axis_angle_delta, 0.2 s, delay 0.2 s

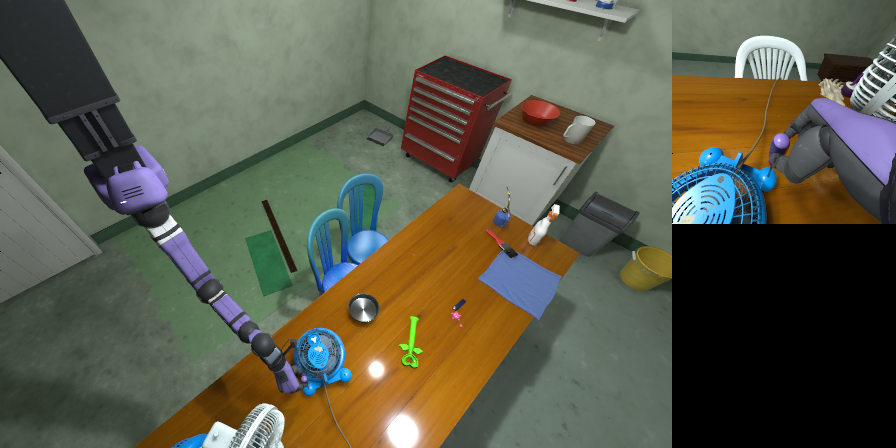R 644 90 971, 13 44 -89, 88 -47 -10, 2, tips 16 31 121, 16 63 122, 7 32 70, -8 28 65, -17 31 56. Base. Camera 967 -40 2238, -48 44 -76, 68 73 0

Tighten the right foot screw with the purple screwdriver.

position: -0.4 0.0 -0.7; rotation: -0.13 0.19 -0.97 3.8; gripper: 0.0; thumb: 0.4 3.8 -2.2; index: 0.8 -3.9 -1.9; middle: 0.0 -0.1 0.0; ring: 0.0 0.0 -0.1; little: 0.0 0.0 0.1
